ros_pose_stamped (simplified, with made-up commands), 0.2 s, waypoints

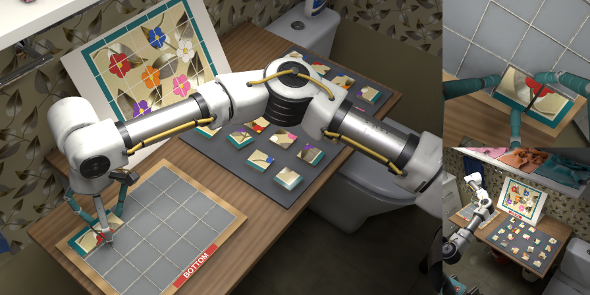R 698 68 27, 0 0 -100, 13 99 0, 54, tips 0 -30 199, 30 18 199, -31 17 200. Base. Camera 204 388 859, 36 -56 -74, -84 -55 1
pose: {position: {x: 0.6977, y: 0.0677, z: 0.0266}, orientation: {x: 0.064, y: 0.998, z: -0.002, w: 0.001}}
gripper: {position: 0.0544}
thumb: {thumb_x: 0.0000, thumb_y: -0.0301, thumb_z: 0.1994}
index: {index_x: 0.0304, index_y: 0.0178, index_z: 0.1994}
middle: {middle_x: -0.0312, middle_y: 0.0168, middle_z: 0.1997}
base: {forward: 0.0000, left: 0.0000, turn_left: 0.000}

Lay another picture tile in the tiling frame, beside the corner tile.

pose: {position: {x: 0.6984, y: 0.0676, z: 0.0275}, orientation: {x: 0.064, y: 0.998, z: -0.003, w: 0.000}}
thumb: {thumb_x: 0.0000, thumb_y: -0.0311, thumb_z: 0.1994}
index: {index_x: 0.0314, index_y: 0.0178, index_z: 0.1994}
middle: {middle_x: -0.0312, middle_y: 0.0178, middle_z: 0.1997}
base: {forward: -0.0002, left: 0.0000, turn_left: 0.000}
